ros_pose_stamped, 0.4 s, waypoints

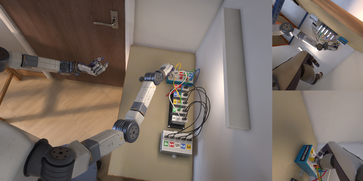R 752 -505 882, 20 -63 -75, 98 17 11, 0, tips 14 44 124, 17 53 125, 7 45 63, -10 43 56, -22 41 51. L 634 -124 1006, 81 -54 23, 55 83 4, 10, tips 15 -29 124, 15 -64 125, 6 -44 74, -10 -40 66, -21 -40 59. Base. Camera 100 -453 2000, 39 10 -91, 33 -94 4
right_pose: {position: {x: 0.7525, y: -0.5048, z: 0.8820}, orientation: {x: 0.617, y: 0.703, z: -0.184, w: 0.301}}
right_gripper: {position: 0.0000}
right_thumb: {thumb_x: 0.0137, thumb_y: 0.0444, thumb_z: 0.1237}
right_index: {index_x: 0.0165, index_y: 0.0532, index_z: 0.1252}
right_middle: {middle_x: 0.0067, middle_y: 0.0446, middle_z: 0.0631}
right_ring: {ring_x: -0.0103, ring_y: 0.0429, ring_z: 0.0561}
right_little: {little_x: -0.0223, little_y: 0.0414, little_z: 0.0510}
left_pose: {position: {x: 0.6342, y: -0.1236, z: 1.0055}, orientation: {x: 0.193, y: 0.588, z: -0.215, w: 0.755}}
left_gripper: {position: 0.0097}
left_thumb: {thumb_x: 0.0149, thumb_y: -0.0294, thumb_z: 0.1240}
left_index: {index_x: 0.0150, index_y: -0.0645, index_z: 0.1251}
left_middle: {middle_x: 0.0064, middle_y: -0.0437, middle_z: 0.0742}
left_ring: {ring_x: -0.0099, ring_y: -0.0402, ring_z: 0.0657}
left_little: {little_x: -0.0210, little_y: -0.0395, little_z: 0.0591}
base: {forward: 0.0000, left: 0.0000, turn_left: 0.000}

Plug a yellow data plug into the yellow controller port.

right_pose: {position: {x: 0.7520, y: -0.5059, z: 0.8811}, orientation: {x: 0.617, y: 0.703, z: -0.185, w: 0.302}}
right_gripper: {position: 0.0029}
right_thumb: {thumb_x: 0.0151, thumb_y: 0.0303, thumb_z: 0.1248}
right_index: {index_x: 0.0151, index_y: 0.0633, index_z: 0.1252}
right_middle: {middle_x: 0.0067, middle_y: 0.0436, middle_z: 0.0725}
right_ring: {ring_x: -0.0103, ring_y: 0.0409, ring_z: 0.0621}
right_little: {little_x: -0.0212, little_y: 0.0394, little_z: 0.0582}
left_pose: {position: {x: 0.6341, y: -0.1233, z: 1.0058}, orientation: {x: 0.193, y: 0.588, z: -0.215, w: 0.755}}
left_gripper: {position: 0.0098}
left_thumb: {thumb_x: 0.0148, thumb_y: -0.0306, thumb_z: 0.1240}
left_index: {index_x: 0.0148, index_y: -0.0641, index_z: 0.1250}
left_middle: {middle_x: 0.0062, middle_y: -0.0431, middle_z: 0.0734}
left_ring: {ring_x: -0.0099, ring_y: -0.0401, ring_z: 0.0657}
left_little: {little_x: -0.0215, little_y: -0.0395, little_z: 0.0584}
base: {forward: 0.0001, left: 0.0000, turn_left: 0.000}
